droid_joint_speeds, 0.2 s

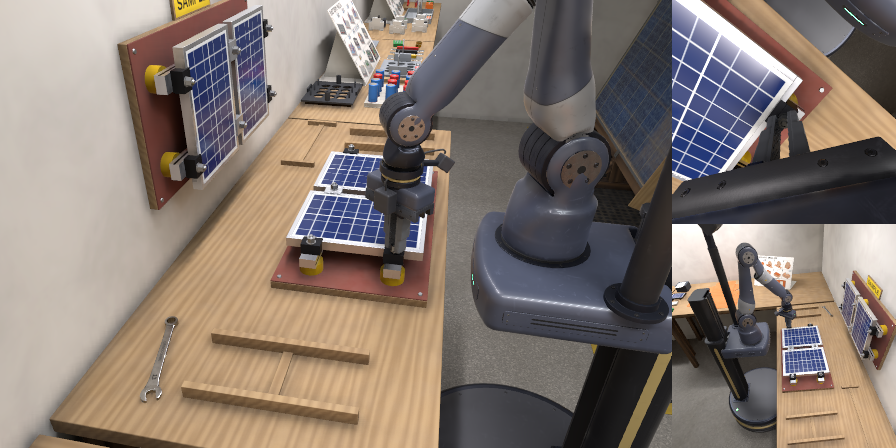R joints -19 19 123 0 38 -34, 316 90 96, 0 0 -100, -81 59 -1, 12. Torso joints 533. Base. Camera 258 873 604, 17 -84 -52, -98 -21 1

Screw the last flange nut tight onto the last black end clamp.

[0.00, 0.00, 0.00, 0.01, 0.00, 2.16, 1.00, 0.000, 0.000, 0.000, 0.00]
